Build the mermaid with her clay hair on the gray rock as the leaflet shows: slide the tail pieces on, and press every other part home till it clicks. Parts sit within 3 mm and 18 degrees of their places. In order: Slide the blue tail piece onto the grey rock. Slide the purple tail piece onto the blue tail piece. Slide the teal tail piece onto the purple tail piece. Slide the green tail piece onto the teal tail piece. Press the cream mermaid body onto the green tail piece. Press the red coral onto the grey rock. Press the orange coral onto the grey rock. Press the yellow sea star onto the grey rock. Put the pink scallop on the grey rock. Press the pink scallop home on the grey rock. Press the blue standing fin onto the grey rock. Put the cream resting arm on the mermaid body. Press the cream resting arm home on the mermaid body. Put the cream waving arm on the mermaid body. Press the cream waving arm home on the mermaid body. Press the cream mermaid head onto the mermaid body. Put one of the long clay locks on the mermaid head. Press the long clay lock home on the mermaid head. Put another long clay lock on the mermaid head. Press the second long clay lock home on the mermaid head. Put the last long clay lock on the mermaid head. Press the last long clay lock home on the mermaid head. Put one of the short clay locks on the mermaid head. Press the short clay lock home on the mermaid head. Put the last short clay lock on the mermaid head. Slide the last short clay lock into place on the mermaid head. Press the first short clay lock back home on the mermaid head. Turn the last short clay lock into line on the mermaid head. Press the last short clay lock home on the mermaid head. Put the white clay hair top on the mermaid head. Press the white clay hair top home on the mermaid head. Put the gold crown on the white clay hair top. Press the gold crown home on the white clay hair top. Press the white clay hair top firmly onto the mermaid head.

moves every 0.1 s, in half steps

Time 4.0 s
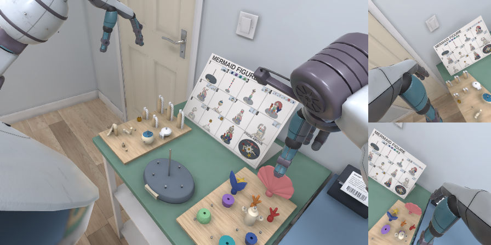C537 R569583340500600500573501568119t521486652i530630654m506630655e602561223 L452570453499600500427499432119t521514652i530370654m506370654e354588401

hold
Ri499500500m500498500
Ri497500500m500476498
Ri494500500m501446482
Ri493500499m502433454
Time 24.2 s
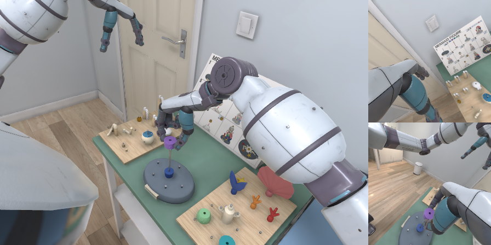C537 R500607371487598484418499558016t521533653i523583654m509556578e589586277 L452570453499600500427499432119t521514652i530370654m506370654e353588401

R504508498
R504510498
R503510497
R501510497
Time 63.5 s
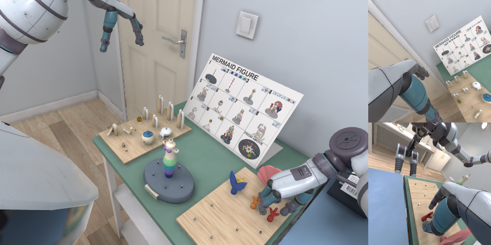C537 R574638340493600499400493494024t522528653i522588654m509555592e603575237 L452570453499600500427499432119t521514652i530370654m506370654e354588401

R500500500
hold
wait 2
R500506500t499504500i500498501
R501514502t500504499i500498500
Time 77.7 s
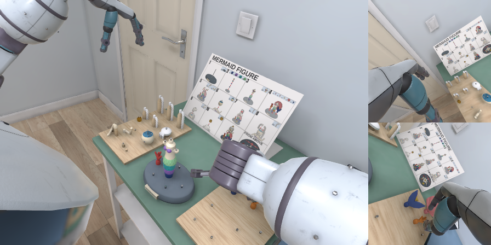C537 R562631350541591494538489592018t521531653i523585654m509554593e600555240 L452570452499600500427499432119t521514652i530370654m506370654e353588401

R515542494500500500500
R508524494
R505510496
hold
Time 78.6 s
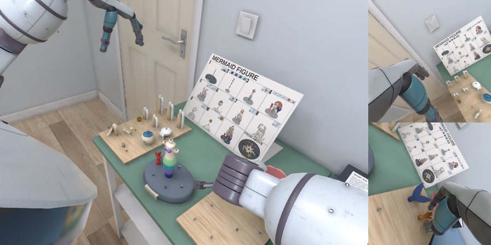C537 R564638349541591494538489592018t521531653i523585654m509554593e601559239 L452570453499600500427499432119t521514652i530370654m506370654e353588401

R499516498
R501516497
R502514499
R500510500
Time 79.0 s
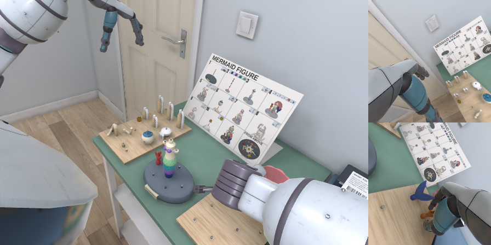C537 R564641349541591494538489592018t521531653i523585654m509554593e601561239 L452570453499600500427499432119t521514652i530370654m506370654e353588401

hold
R500502500
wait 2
Rt500503500i500498500
Rt500504500i500497500
Ri500497500
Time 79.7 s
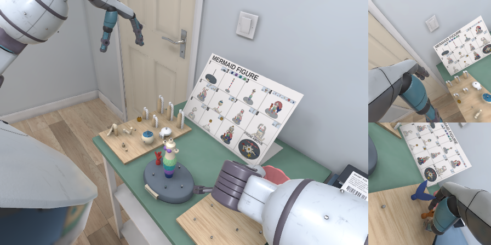C537 R564641349541591494538489592016t521533653i523584654m509554593e601562239 L452570453499600500427499432119t521514652i530370654m506370654e353588401

Rt500503500i500497500
Rt500503500i500497500
Rt500503500i500497500
Rt500503500i500496500
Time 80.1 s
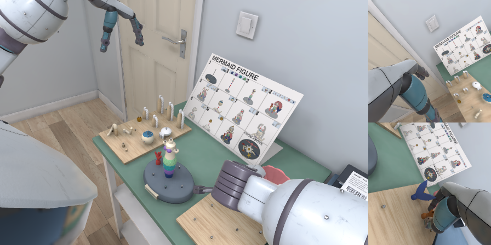C537 R564641349541591494538489592010t521537653i523580655m509554593e601562239 L452570453499600500427499432119t521514652i530370654m506370654e353588401

Rt500503500
Rt500503500i500496500
Rt500503500i501496500
Rt500503500
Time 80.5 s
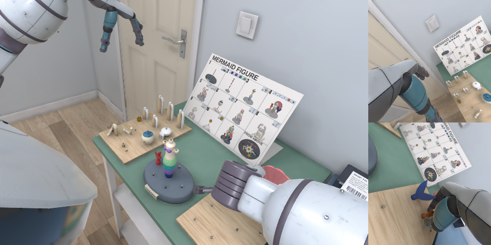C537 R564641349541591494538489592004t522540653i524575655m509554593e601562239 L452570453499600500427499432119t521514652i530370654m506370654e353588401

Rt500503500i501496500
Rt500503500i500496500
Rt500503500
Rt500503500i500496500
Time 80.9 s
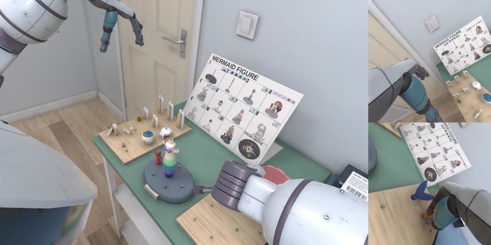C537 R564641349541591494538489592000t522544653i524571655m509554593e601562239 L452570453499600500427499432119t521514652i530370654m506370654e353588401

Rt500503500i501496500
Rt500504499i501496499
Rt502517494i503484493m500500497
Rt503529488i505473487m500499496
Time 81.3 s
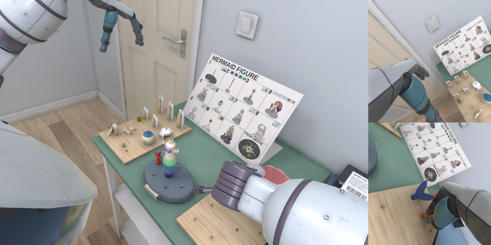C537 R564641349541591494538489592000t521546653i525568654m509554591e601562239 L452570453499600500427499432119t521514652i530370654m506370654e353588401

Rt504532486i506470485
R500494500i506470485m500500496
R499480498m500500496
R497462493m500500496e500476489
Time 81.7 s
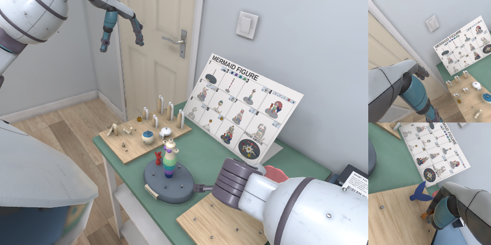C537 R564639349541591494538489592000t520547652i525568654m509554586e601561239 L452570453499600500427499432119t521514652i530370654m506370654e353588401

R491448484t506531486m500500496e498466481
R479434481e496458485
R463420481m500500496e489448496
R446412486500502500500e484442513
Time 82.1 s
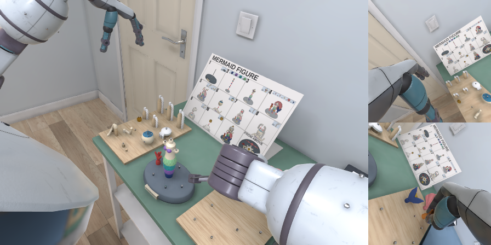C537 R559624345541591495538488592000t520547652i525568654m509554582e600553236 L452570452499600500427499432119t521514652i530370654m506370654e353588401

R433412492t507530487m500501497e480440528
R424418496e474440542
R419424498498502501500e468440553
R413434500498504501500m500501499e461444567
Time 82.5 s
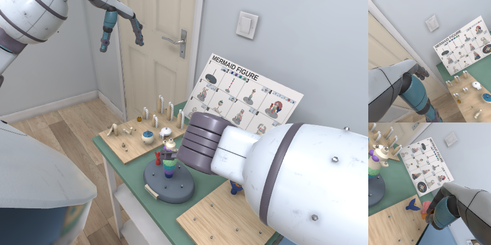C537 R543608344541591495539488591000t520547652i525568654m509555580e595541243 L452570453499600500427499432119t521514652i530370654m506370654e353588401

R406442504e456446575
R399452509497504499500e452448586
R394464511e443454596
R391482514e437460601
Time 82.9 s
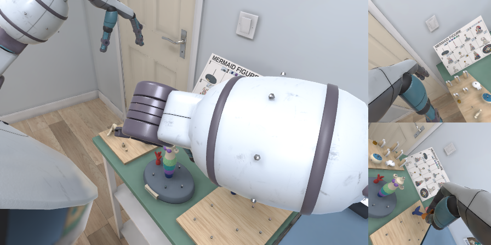C537 R522598345541591493541488590000t520547652i525568654m509556579e586530260 L452570453499600500427499432119t521514652i530370654m506370654e354588401

R391498519500504500500e430468606
R395514524t508531486
R398528526500502500500
R405544532500502500500
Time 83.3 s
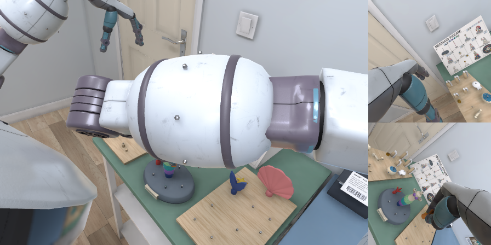C537 R500602351541591492543488589000t520547652i525568654m509556579e571526282 L452570453499600500427499432119t521514652i530370654m506370654e354588401

R413558535e422516601
R424570541500502500500
R437576545500502500500
R453582548e458576575
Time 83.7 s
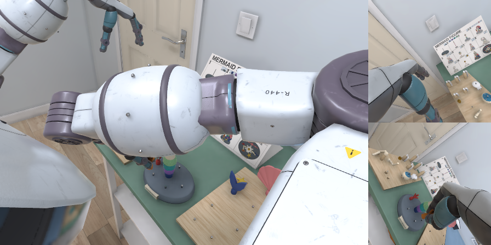C537 R485617359541591491545488589000t520547652i525568654m509556579e556532303 L452570453499600500427499432119t521514652i530370654m506370654e353588401

R474582550e480604561
R494574546501500502500e502612540
R515554539e514586518 Le500498500
R523534529502500499500e519554503
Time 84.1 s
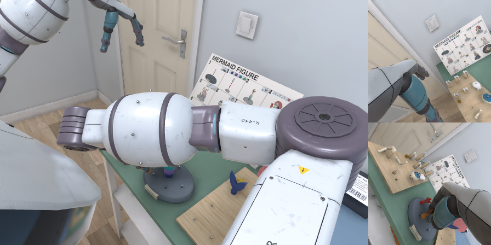C537 R485630369541591490545489588000t520547652i525568654m509556579e555552312 L452570453499600500427499432119t521514652i530370654m506370654e354589401

R522514516e517532495
R513508505e517534495
R508502503e514532496
Re508524499
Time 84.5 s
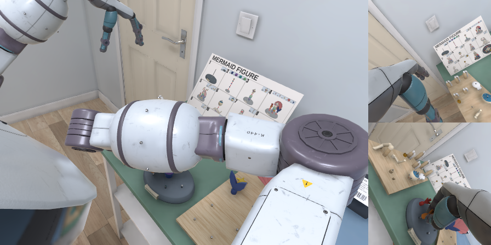C537 R487632370541591491545488588000t520547652i525568654m509556579e558559311 L452570453499600500427499432119t521514652i530370654m506370654e353588401

hold
Rt509531486
hold
hold
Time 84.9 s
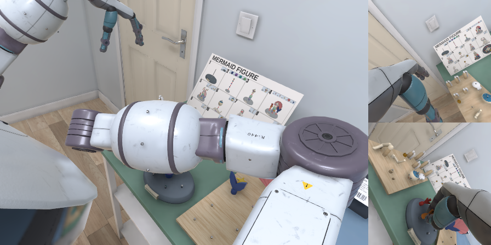C537 R487632370541591491545488588000t521547652i525568654m509556579e558560311 L452570452499600500427499432119t521514652i530370654m506370654e353588401

hold
hold
R502504499504496500500e508510494
R503510497509492501500e518522490 Le500500500
R502512495507492501500e518530490
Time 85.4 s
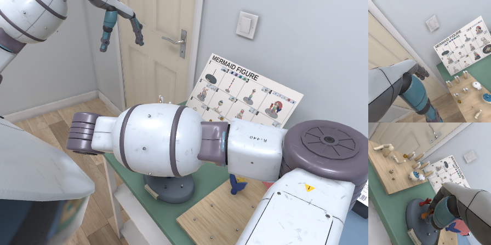C537 R487632370541591495543485589000t521547652i525568654m509556579e560562310 L452570453499600500427500432119t521514652i530370654m506370654e353587400

R500514496e512536497
R501508502e504528500
R500514500e501520502
R501508502
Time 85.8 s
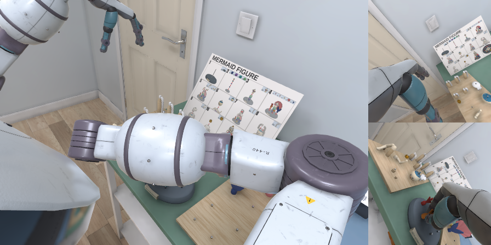C537 R487635370541591497541485590000t521547652i525568654m509556579e561568310 L452570453499600500427499432119t521514652i530370654m506370654e354588401

R499512498
R500512500
R500512500
R501512502
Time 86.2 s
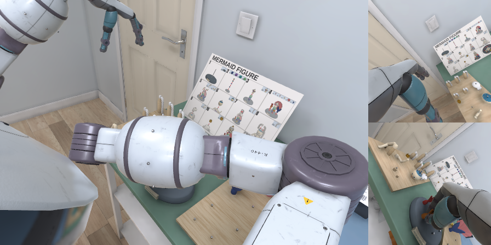C537 R487637370541591497541484590000t521547652i525568654m509556579e561569310 L452570452499600500427499432119t521514652i530370654m506370654e353588401

R502516499e502526499
R502520499e504540498
R503522501e504544498
R501500502t505530487i506469485e500494500
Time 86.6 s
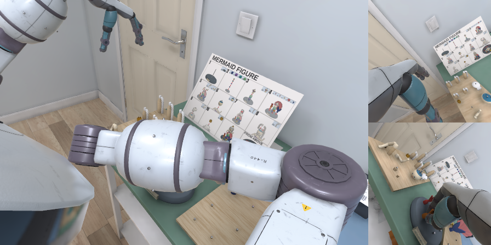C537 R487637370541591498541484590000t520548652i525569654m509556579e562574310 L452570452499600500427500432119t521514652i530370654m506370654e353588401

hold
hold
hold
hold
